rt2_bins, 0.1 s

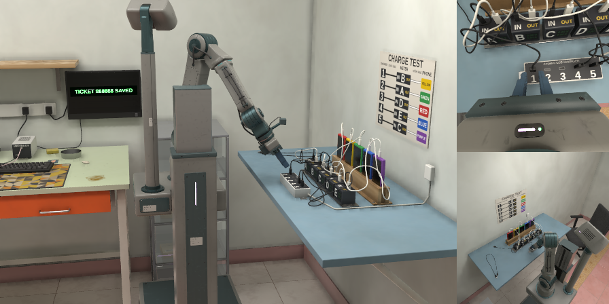R -156 -352 80, -1 -57 -82, -100 2 0, 24. Base. Camera -2159 247 670, 95 -18 -25, -19 -98 0

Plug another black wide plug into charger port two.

0 132 132 143 128 125 125 195 128 128 128
